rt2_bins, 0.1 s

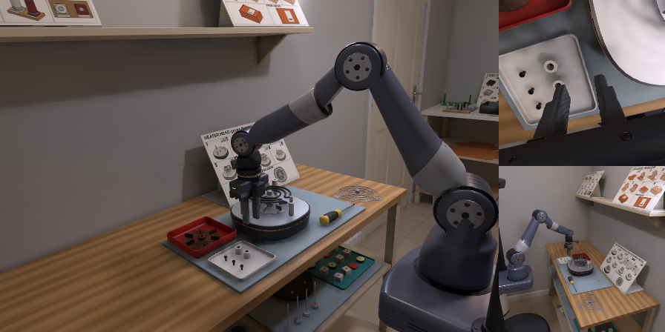R 543 159 116, 1 -1 -100, -2 -100 1, 30. Base. Camera -108 803 571, 67 -67 -31, -72 -70 -5

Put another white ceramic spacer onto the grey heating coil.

0 124 137 122 128 128 129 186 128 128 128
